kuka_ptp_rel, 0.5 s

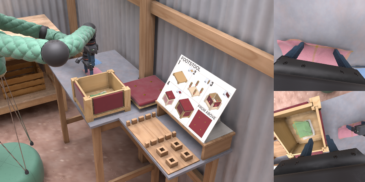R joints 109 65 -113 123 -87 81 59, 637 -332 252, 0 -1 -100, 4 100 -1, 44. L joints 60 21 -78 98 -118 94 72, 707 -70 22, 0 0 -100, 1 100 0, 100. Torso joints 724. Base. Camera 44 -1941 1103, 42 74 -53, 87 -49 1

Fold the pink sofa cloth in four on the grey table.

L: PTP_REL {A1 -0.54, A2 -0.11, A3 -0.43, A4 -0.58, A5 -0.61, A6 -0.76, A7 -0.25}
